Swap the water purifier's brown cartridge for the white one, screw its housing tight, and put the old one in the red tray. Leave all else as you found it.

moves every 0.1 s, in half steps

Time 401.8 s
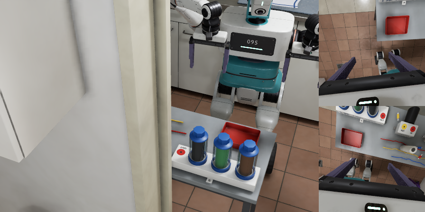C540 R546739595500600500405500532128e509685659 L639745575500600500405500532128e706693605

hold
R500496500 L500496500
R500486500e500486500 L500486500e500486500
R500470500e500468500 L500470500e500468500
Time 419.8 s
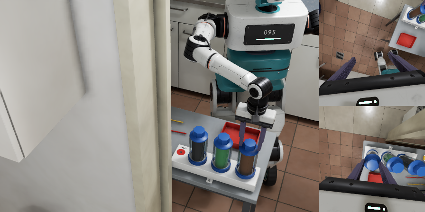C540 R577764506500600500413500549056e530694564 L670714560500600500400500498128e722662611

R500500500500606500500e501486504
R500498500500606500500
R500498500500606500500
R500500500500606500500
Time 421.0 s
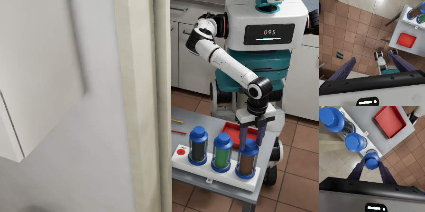C540 R577764506500600500598500518056e533688565 L670714560500600500400500498128e722662611

R500500500500606500500e507484504
R500500500500606500500
R501500502500606500500
R500500500500606500500
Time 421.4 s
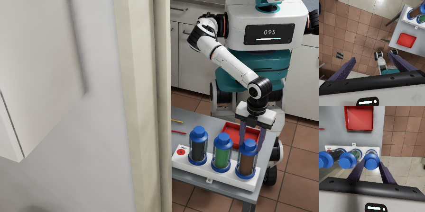C540 R577764506500600500581500441056e534685566 L670714560500600500400500498128e722662611

R500500500500606500500
R500500500500606500500e502496501
R500500500500606500500
R500500500500602500500e502500499
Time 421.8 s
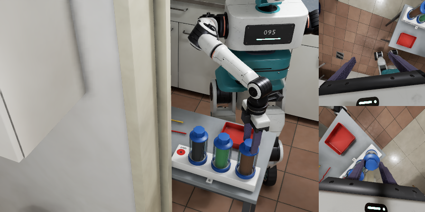C540 R577764506500600500513500401056e535683567 L670714560500600500400500498128e722662611

R500500500500586500500
R500500500500568500475
R500498500500542500500
R500500500500518500500
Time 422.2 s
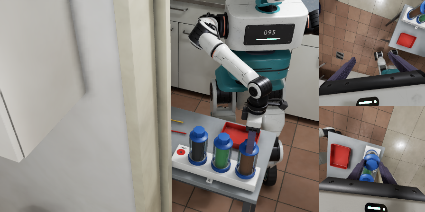C540 R577764506500600499470500405050e536682567 L670714560500600500400500498128e722662611

R500500500500506500500
hold
hold
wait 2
R499500498500474500500
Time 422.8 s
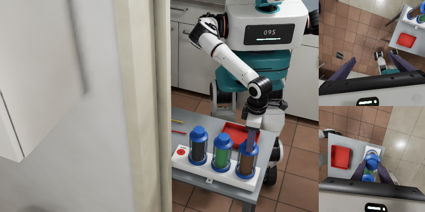C540 R577764506500600500468500405044e536682567 L670714560500600500400500498128e722662611

R499500498500444500500
R499500498500420500500
R499498498500404500500
R499498496500396500500
